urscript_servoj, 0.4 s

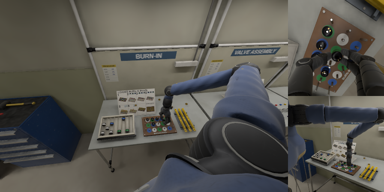R joints 89 81 -121 116 -60 -14 -53, 483 -571 72, -1 0 -100, -99 10 1, 23, tips 0 -23 176, 15 23 177, -15 23 177. Torso joints 925. Base. Camera 123 -61 891, 62 -45 -64, -59 -81 0
servoj([1.5460, 1.4195, -2.1193, 2.0218, -1.0531, -0.2436, -0.9300])
rq_move(216)
set_thumb([0.000, -0.023, 0.176])
set_index([0.015, 0.023, 0.177])
set_middle([-0.015, 0.023, 0.177])
set_torso([0.925])
set_base([0.000, 0.000, 0.0000])

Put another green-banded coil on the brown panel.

servoj([1.5289, 1.4066, -2.1223, 2.0096, -1.0329, -0.2476, -0.9323])
rq_move(240)
set_thumb([0.000, -0.016, 0.173])
set_index([0.015, 0.017, 0.176])
set_middle([-0.015, 0.017, 0.176])
set_base([0.000, 0.000, 0.0002])
